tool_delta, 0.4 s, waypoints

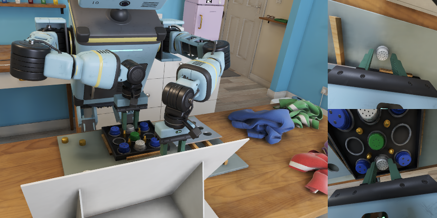R -84 516 884, -1 100 0, -91 -1 -42, 31. L 66 519 710, 1 100 -1, -91 0 -42, 46. Base. Camera 557, 4 44 90, 100 -8 0

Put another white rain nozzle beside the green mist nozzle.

R500500501500500500510 L500500502500500500474
